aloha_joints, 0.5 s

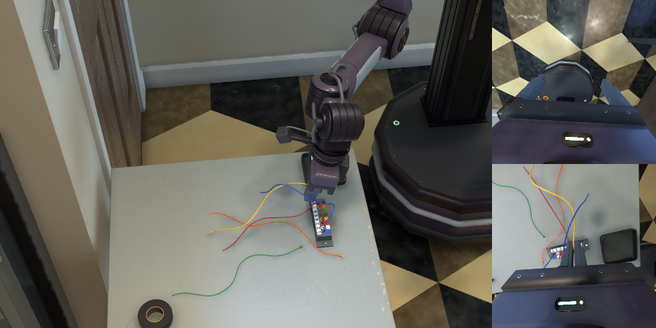R joints 53 30 18 48 -42 -104 105, 592 -569 828, -2 -21 -98, -99 15 -1, 3. L joints 6 -6 -40 106 -1 -115 42, 373 -40 729, 0 0 -100, 0 -100 0, 110. Torso joints 598. Camera 1498 -744 2027, -64 4 -77, 9 100 -3
[0.108, -0.105, -0.706, 1.857, -0.024, -2.006, 0.735, 1.00, 0.932, 0.517, 0.318, 0.831, -0.736, -1.807, 1.840, 0.03, 0.598]

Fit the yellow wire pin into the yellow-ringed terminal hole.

[0.108, -0.105, -0.707, 1.857, -0.024, -2.006, 0.736, 1.00, 0.905, 0.467, 0.265, 0.925, -0.535, -1.901, 2.076, 0.04, 0.598]
